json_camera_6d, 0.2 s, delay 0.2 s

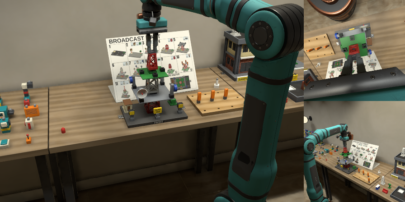R 0 -204 1245, 1 88 48, -96 14 -24, 13. Camera 707, 0 -88 -48
{"arm": {"position": [0.000, -0.204, 1.245], "rotation": [0.278, 0.457, -0.845, -0.961, 0.142, -0.239], "gripper": 0.013}}

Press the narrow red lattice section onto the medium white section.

{"arm": {"position": [0.000, -0.189, 1.253], "rotation": [0.278, 0.459, -0.844, -0.961, 0.141, -0.239], "gripper": 0.000}}
